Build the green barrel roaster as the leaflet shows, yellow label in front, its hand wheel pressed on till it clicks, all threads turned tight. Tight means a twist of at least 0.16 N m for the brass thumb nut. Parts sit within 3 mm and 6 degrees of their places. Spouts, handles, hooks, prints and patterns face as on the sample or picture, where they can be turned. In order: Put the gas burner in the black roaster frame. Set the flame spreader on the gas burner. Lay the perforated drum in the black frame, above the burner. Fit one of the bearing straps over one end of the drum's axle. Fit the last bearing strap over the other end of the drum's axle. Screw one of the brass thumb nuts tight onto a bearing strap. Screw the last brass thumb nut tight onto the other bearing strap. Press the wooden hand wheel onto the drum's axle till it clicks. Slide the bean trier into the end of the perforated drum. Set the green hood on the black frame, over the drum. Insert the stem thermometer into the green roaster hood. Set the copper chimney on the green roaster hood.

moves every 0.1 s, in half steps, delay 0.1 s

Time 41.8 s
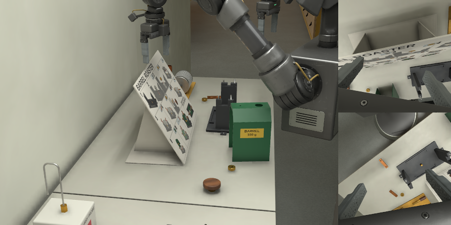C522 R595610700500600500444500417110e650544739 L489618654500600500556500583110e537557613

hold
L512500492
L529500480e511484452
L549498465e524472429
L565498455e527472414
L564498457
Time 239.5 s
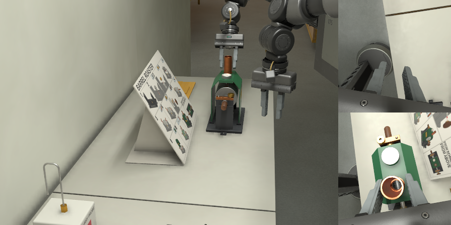C522 R556637692491587451402500519040e598570778 L572634555500600500415500553031e609545510

R498442512
R497442529e526478509
R495452563e543490523
R492460595
R491466602
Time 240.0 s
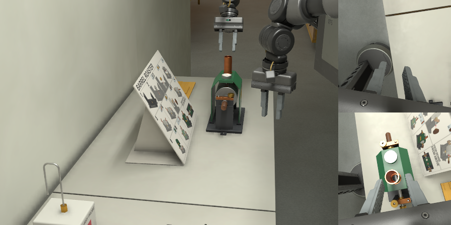C522 R555623699490587451402500519040e604567781 L571634555500600500415500553031e609545510

R491472593
R493478569
R496486546
R498494522
R499498507
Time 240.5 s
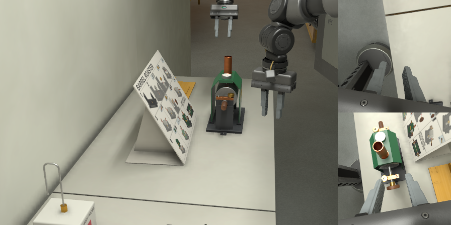C522 R554616722491586450402500519040e613570786 L572634555500600500415500553031e609545510

hold
hold
hold
hold
hold
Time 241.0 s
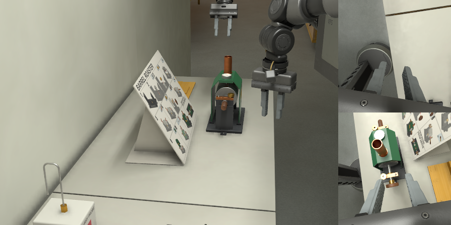C522 R554616722491587451402500519040e613569786 L572634555500600500415500553031e609545510

hold
hold
hold
hold
hold
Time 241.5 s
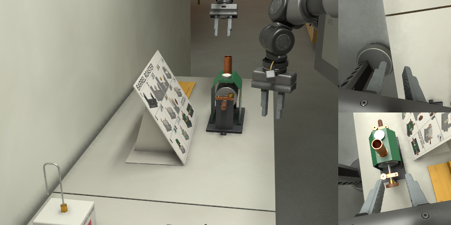C522 R554616722491587451402500519040e613569786 L572634555500600500415500553031e609545510

hold
hold
hold
hold
hold
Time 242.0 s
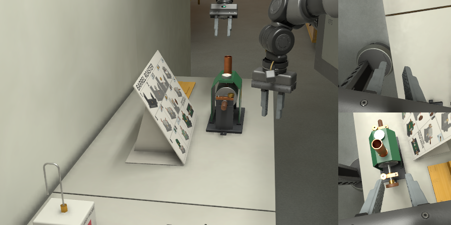C522 R554616722491587451402500519040e613569786 L572634555500600500415500553031e609545510

done
